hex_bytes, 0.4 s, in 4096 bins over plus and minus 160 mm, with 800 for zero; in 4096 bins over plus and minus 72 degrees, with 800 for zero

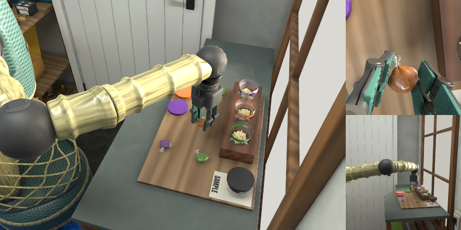R 103 711 677, 0 100 2, 72 2 -69, 37. Camera 1631, 0 71 70, 100 -1 0

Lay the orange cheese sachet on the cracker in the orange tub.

C0D98A6C381881A488AC7
